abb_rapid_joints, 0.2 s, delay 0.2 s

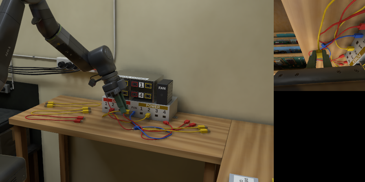R joints 32 38 93 -35 43 87, 435 -403 87, -4 -43 -90, 100 -9 0, 16. Torso joints 360. Camera -706 -683 494, 94 19 -27, 20 -98 2
MoveAbsJ [32.3,37.5,92.8,-34.6,42.9,87.3], vmax, fine, tool0;
g_MoveTo 15.9;
Set_torso [360.4];

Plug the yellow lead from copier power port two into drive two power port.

MoveAbsJ [32.2,33.5,94.2,-25.2,33.5,52.1], vmax, fine, tool0;
g_MoveTo 0.0;
